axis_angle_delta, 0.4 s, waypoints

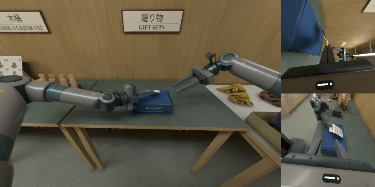R 629 -153 1020, -6 81 -59, 100 7 0, 58. L 621 -11 989, 61 -78 -13, 23 2 97, 0. Base. Head 6 33. Camera 144 8 1292, 83 8 -55, 10 -100 0

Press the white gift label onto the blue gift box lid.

right position: 1.4 2.5 -1.0; rotation: -1.00 0.01 0.01 0.5; gripper: 1.8
left position: -0.2 0.1 -1.7; rotation: 0.05 0.04 1.00 1.0; gripper: 0.0
base: 0.0 0.0 0.0
head: -0.1 0.0
